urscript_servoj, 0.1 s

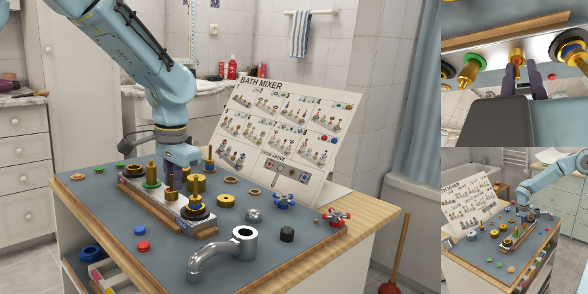R joints 8 30 14 101 -24 57 -5, 563 20 888, 0 0 -100, 0 -100 0, 19. Torso joints 421. Base. Camera 188 -541 1179, 64 70 -30, 75 -66 4
servoj([0.1318, 0.5320, 0.2376, 1.7704, -0.4228, 1.0034, -0.0908])
rq_move(187)
set_torso([0.421])
set_base([0.000, 0.000, 0.0000])

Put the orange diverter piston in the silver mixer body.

servoj([0.1294, 0.5153, 0.2391, 1.7537, -0.4286, 1.0428, -0.1050])
